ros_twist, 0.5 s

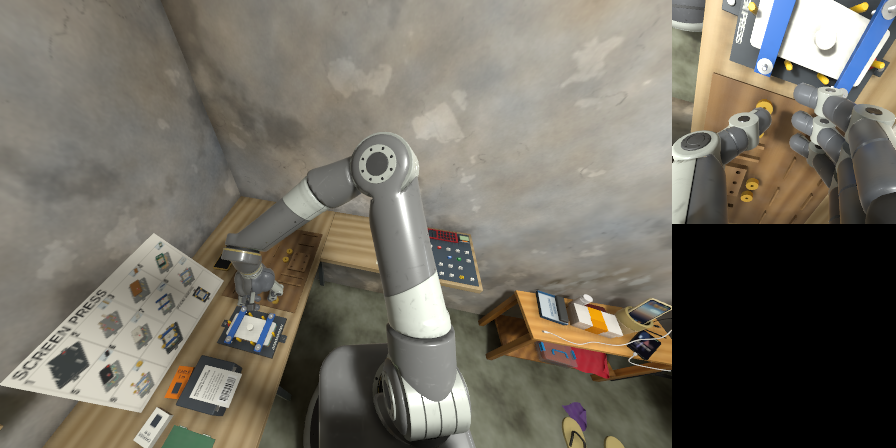R 359 387 96, 0 6 -100, -3 100 6, 21, tips 0 -26 176, 30 18 178, 0 18 179, -30 18 178. Base. Camera 19 153 831, 67 -3 -74, -5 -100 0

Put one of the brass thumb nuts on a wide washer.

twist: {linear: {x: 0.036, y: -0.036, z: -0.030}, angular: {x: 0.00, y: 0.01, z: 0.46}}
gripper: {position: 0.000}
thumb: {thumb_x: 0.000, thumb_y: 0.037, thumb_z: -0.012}
index: {index_x: 0.000, index_y: -0.016, index_z: -0.006}
middle: {middle_x: 0.000, middle_y: -0.016, middle_z: -0.006}
ring: {ring_x: 0.000, ring_y: -0.016, ring_z: -0.006}
cmd_vel: {linear: {x: 0.000, y: 0.000}, angular: {z: 0.000}}
